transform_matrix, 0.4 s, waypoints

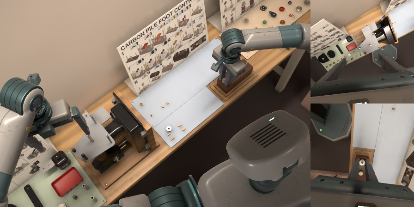R 522 -158 76, 0 0 -100, 95 31 0, 22. L 361 451 400, 0 0 -100, 0 -100 0, 128. Base. Camera -54 238 1260, 44 -7 -90, -33 -94 -9
right matrix: -0.311 0.950 -0.001 0.522 0.950 0.311 -0.001 -0.158 -0.001 -0.001 -1.000 0.076; gripper: 0.022
left matrix: 1.000 0.001 -0.002 0.361 0.001 -1.000 -0.002 0.451 -0.002 0.002 -1.000 0.400; gripper: 0.128
base: 0.000 0.000 0.000

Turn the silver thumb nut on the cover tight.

right matrix: -0.958 0.288 0.000 0.521 0.288 0.958 0.003 -0.157 0.001 0.003 -1.000 0.075; gripper: 0.037
left matrix: 1.000 0.001 -0.001 0.361 0.001 -1.000 -0.001 0.451 -0.001 0.001 -1.000 0.400
